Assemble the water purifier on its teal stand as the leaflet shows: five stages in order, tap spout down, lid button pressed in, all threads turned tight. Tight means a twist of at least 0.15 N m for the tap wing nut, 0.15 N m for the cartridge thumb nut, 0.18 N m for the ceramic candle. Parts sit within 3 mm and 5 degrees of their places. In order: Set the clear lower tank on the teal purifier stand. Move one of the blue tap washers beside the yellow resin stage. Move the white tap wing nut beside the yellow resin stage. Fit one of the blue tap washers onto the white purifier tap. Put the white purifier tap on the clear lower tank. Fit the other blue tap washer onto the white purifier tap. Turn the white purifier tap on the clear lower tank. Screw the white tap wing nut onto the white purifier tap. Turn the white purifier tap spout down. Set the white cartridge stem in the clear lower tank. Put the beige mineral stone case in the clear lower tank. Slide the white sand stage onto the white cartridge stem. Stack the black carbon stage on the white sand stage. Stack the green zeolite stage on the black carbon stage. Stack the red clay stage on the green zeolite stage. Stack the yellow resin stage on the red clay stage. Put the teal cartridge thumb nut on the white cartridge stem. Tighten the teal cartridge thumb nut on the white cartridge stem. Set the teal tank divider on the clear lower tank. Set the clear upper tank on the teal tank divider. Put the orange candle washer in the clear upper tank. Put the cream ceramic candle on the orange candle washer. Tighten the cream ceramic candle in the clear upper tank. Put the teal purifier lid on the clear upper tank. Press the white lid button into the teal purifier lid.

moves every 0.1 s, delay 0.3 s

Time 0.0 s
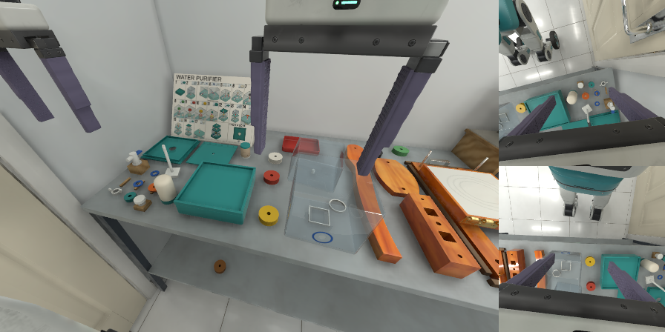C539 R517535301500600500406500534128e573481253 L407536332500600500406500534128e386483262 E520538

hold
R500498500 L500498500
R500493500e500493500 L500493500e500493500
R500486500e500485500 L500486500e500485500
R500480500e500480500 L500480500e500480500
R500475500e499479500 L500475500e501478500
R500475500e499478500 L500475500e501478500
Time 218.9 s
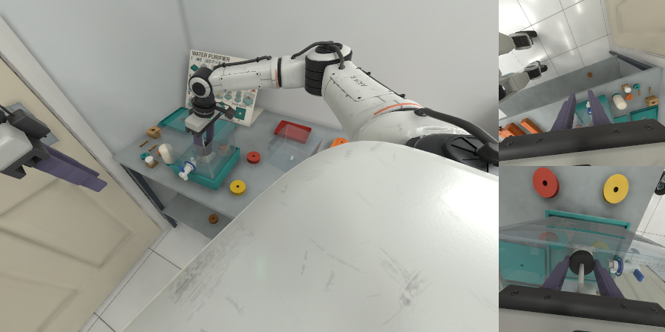C549 R454617376481598509458500409056e537535351 L414577309517597520423500563030e397540225 E451549

hold
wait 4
R500493500
R500480500
R500465500e502485500
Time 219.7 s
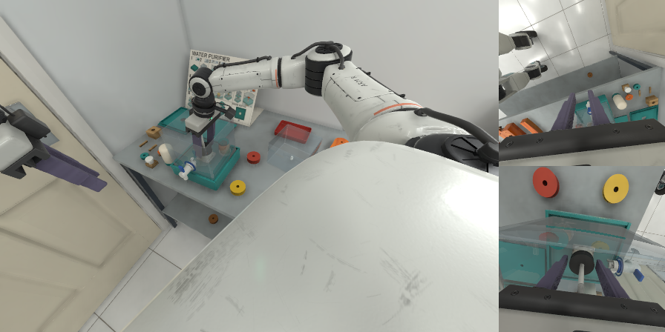C549 R454617376481598509458500409068e537535351 L414577309517597520423500563030e397540225 E451549

R500453500500500499500e500480500
R500447500e500479499
R500446500e500478498
R507450501500502500500
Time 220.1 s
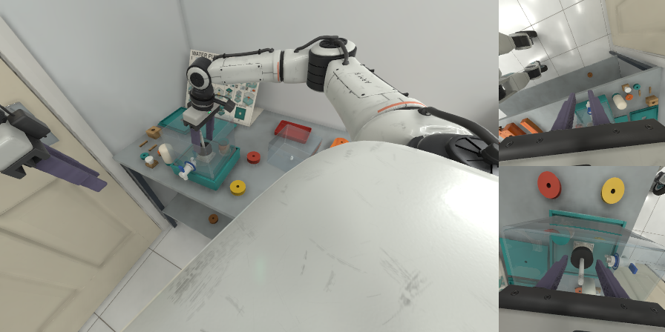C549 R453608376481598509458500409068e538532351 L414577309517597520423500563030e397540225 E451549

R520457503500504500500
R535474504501506500500
R547493505501509501500
R553505506501511501500
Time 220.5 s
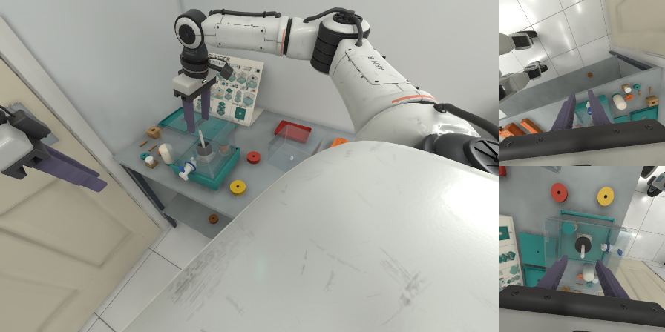C549 R455585376482598509457501410068e539523350 L414577309517597520423500563030e397540225 E451549

R555507506501511501500
R555507505501510500500
R555507506502510500500
R555507506502511500500
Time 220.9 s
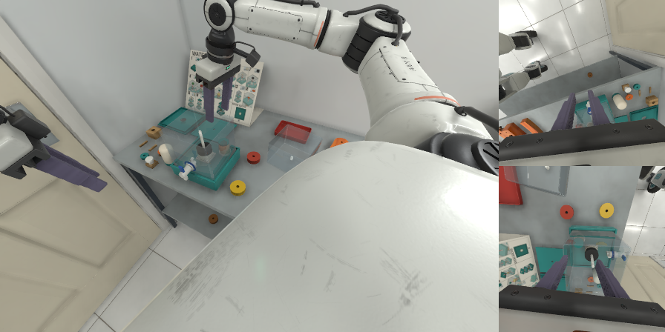C549 R474580379482597513446502416068e557524348 L414577309517596520423500563030e397540225 E451549

R555507506501511500500
R555507506501511500500
R555507506501511500500
R556508506501510501500
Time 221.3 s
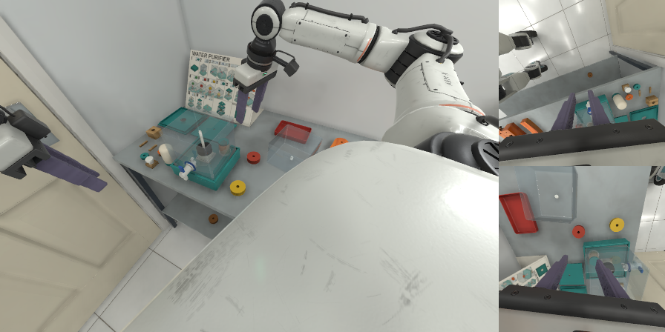C549 R498583381483597519433503426068e578529341 L414577309517596520423500563030e397540225 E451549

R555508505502510501500e530516468
R555508505502511500500
R554509505501511500500
R555511506501511500500
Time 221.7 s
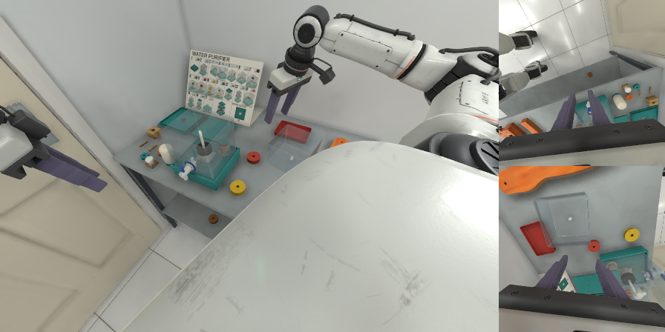C549 R522586384485596524422503437068e595535329 L414577309517596520423500563030e397540225 E451549

R555511506502511500500
R555512506502510500503e515510471
R554513506502510501500e512511473
R554514506502511501500e510510474
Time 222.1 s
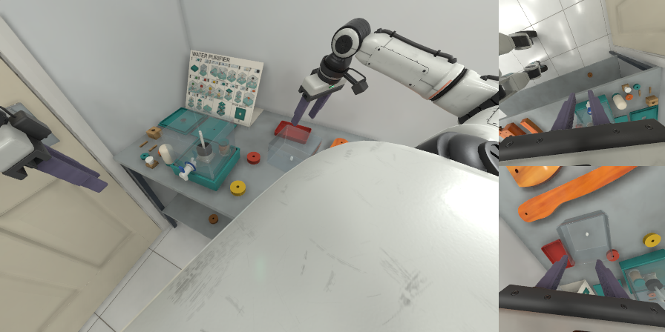C549 R546590386488595528413504451068e606541315 L414578309517597520423500563030e397540225 E451549

R554515505502511500500e508507477
R554516505502510500500e506507480
R554517505502510500500
R553517505502511501500
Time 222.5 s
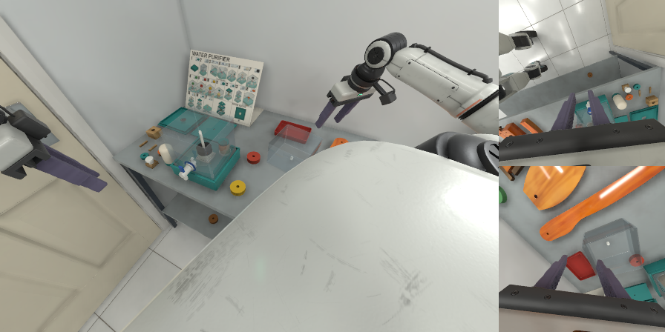C549 R567595389491594532407503464070e611545302 L414577309517596520423500563030e397540225 E451549

R553517505502511501500
R553517505502510500504
R553517505502510500500e500506497
R553516505502511500505e498509500
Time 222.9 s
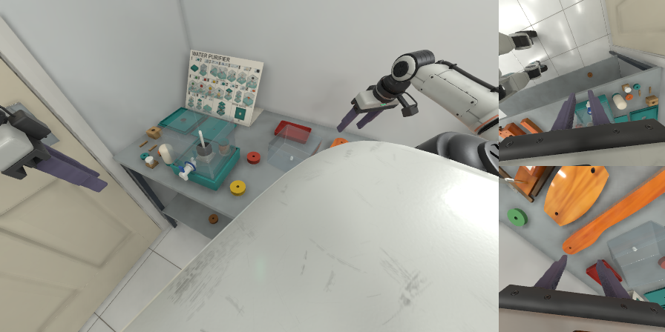C549 R594603391496593536402503481071e614548294 L414577309517596520423500563030e397540225 E451549

R553516505502511500500
R553517505502510500500
R554517506502510500500
R553516506502510500500
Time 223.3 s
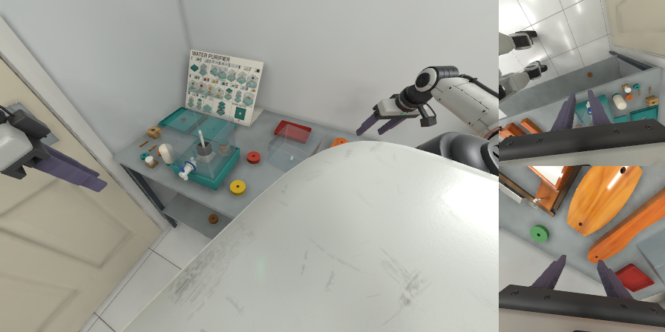C549 R617610394500592538400502497076e614551293 L414577309517597520423500563030e397540225 E451549

R551516506502510500500
R541517505502509500503
R524518503
R510513502500502499500
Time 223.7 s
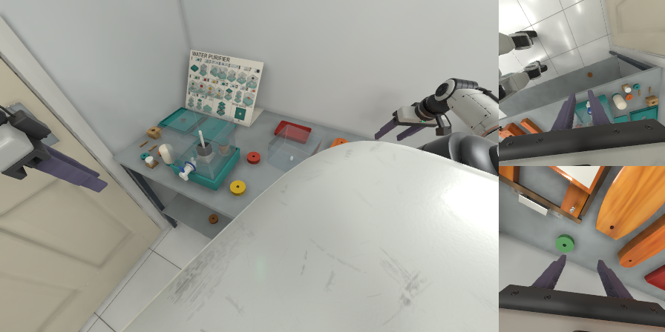C549 R638617396505592540400501510076e611552298 L414578309517597520423500563030e397540225 E451549

R503505502
hold
R500500500
hold
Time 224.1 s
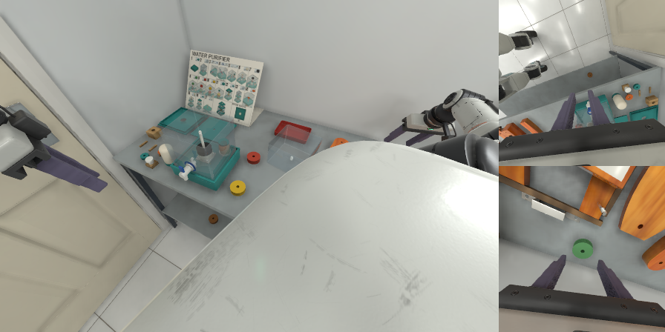C549 R653625397508591541402499520076e607554307 L414578309517597520423500563030e397540225 E451549

hold
hold
R499506500
R499514500501501500500
R500521500
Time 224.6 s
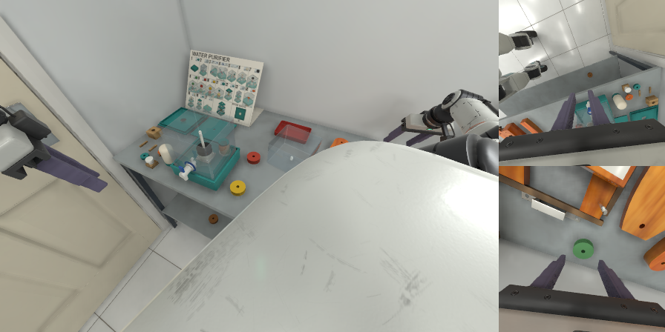C549 R653626397508591541402500520079e607554307 L414578309517597520423500563030e397540225 E451549

R500524500
R499520501
R499514500
R500507500
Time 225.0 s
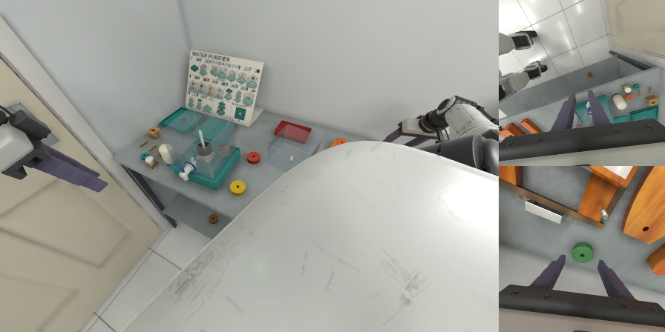C549 R653631397509591541402500521079e606557308 L414577309517597520423500563030e397540225 E451549

hold
hold
hold
R500500499500500500494
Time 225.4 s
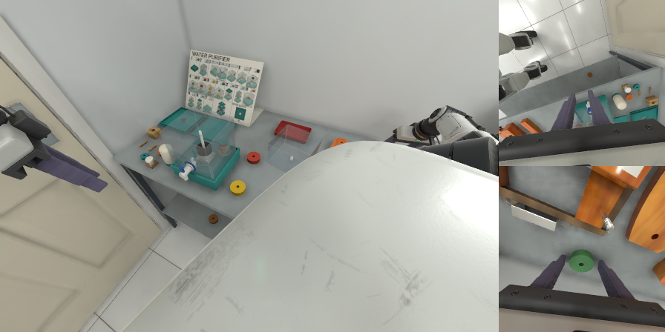C549 R653638397509591541402500521079e603559310 L414578309517597520423500563030e397540225 E451549

hold
R500500500
hold
R500500500500500500494
R500500500
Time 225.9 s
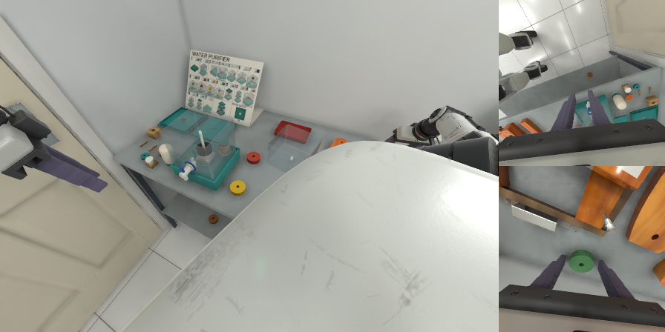C549 R653638397509591541402500521079e604559310 L414578309517597520423500563030e397540225 E451549

R500500500500500500494
hold
R500500500500500500494
hold
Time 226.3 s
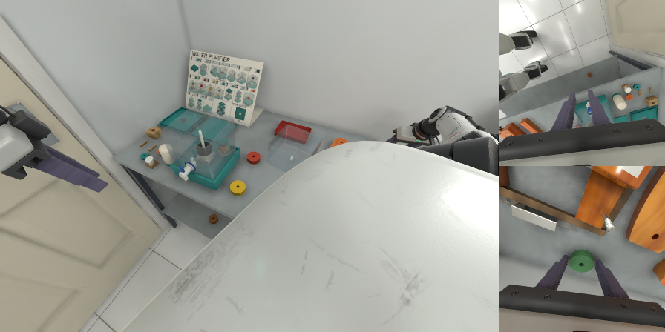C549 R653638397509591541402500521067e604559310 L414578309517597520423500563030e397540225 E451549

R500500500500500500494
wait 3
R500490500
R499479500500499500500
R490468502500497500500
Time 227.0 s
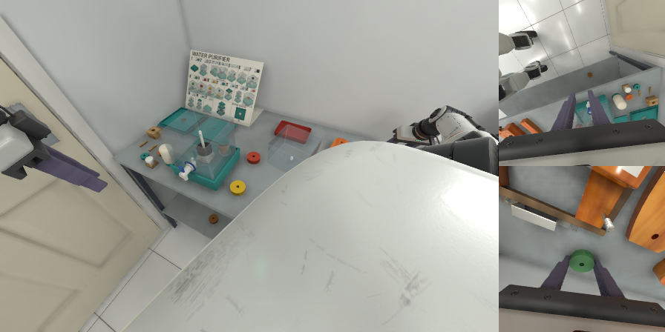C549 R653638397509591541402500521057e604559310 L414578309517597520423500563030e397540225 E451549

R478462505500495500500
R465465508500492500500
R455471510500490500500
R451473511500489501500
